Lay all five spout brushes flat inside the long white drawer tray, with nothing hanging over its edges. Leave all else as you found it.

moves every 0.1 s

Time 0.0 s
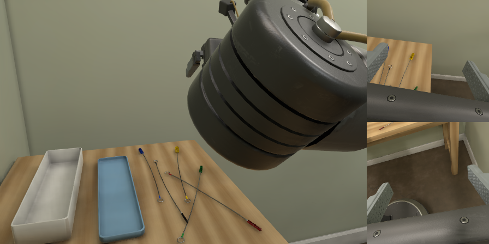C518 R636532460422557474472505596110e745523478 L518525416476547585597508524110e518510301

hold
L496506494498499499500
L490515484495498499460
L482526473492497498460
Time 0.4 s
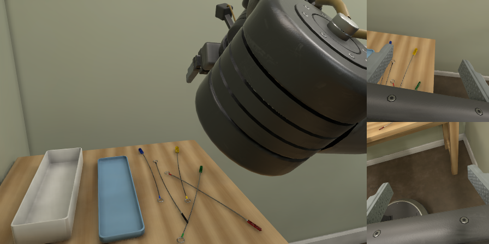C518 R636532461422557474472505596110e745523478 L515529413475550583597508525089e520510299

L477534465490496497460
L474540462488496497460
L474543462487495497460
L475545464487495497460
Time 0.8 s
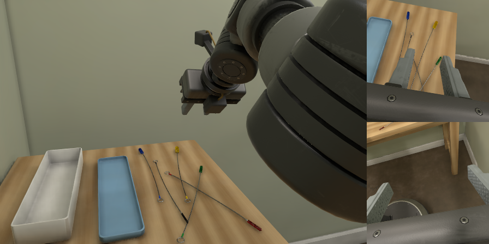C518 R636532460422557474472505596110e745523478 L506544398473564572595508529031e527511289

L476547467487495496500
L478548473488496496500
L481549479488496497500
L487545487489496498500
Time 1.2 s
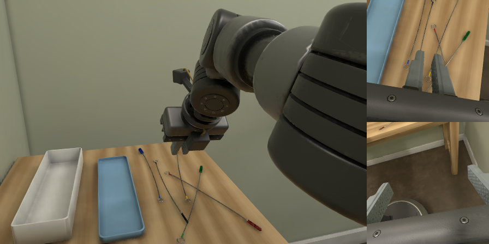C518 R636532460422557474472505596110e745523478 L498563388473575560594508533013e529512286

L491539494491496498500
L495526499494497499500
L498513500
hold
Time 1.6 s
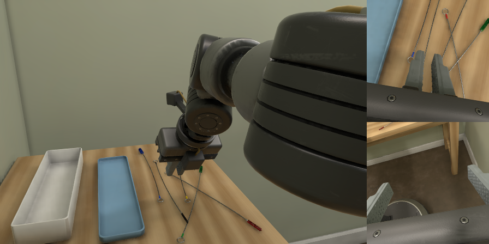C518 R636532461422557474472505596110e745523478 L496572387472580553593509536013e526512290

hold
hold
hold
L500500501
L499502503496500498500
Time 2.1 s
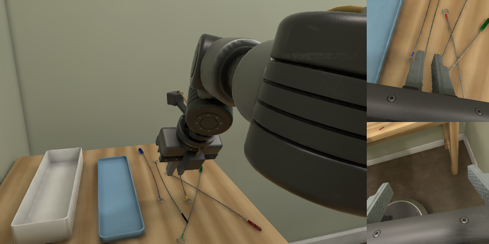C518 R636532460422557474472505596110e745523478 L496572387472580553593509536013e526512290

L498505505492500496500e484501521
L496508507488500494500
L495510508485500492500
L495512508483500492500e473504546
